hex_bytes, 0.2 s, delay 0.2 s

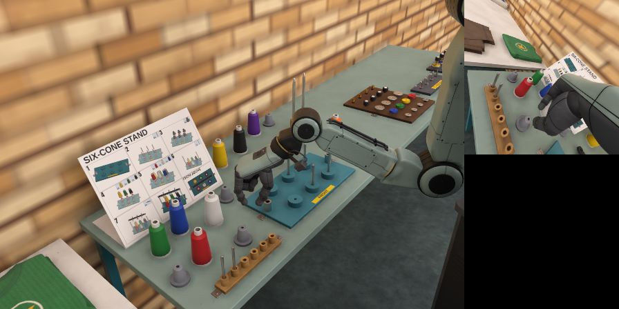R 9 682 883, -8 100 2, -99 -8 10, 8, tips 19 37 149, 21 76 150, 8 52 89, -13 48 79. Base. Camera 1667, -3 52 86, 100 7 0

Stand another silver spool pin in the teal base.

A288BC82F808808805ECF800800800800800800800800800800800800800800800
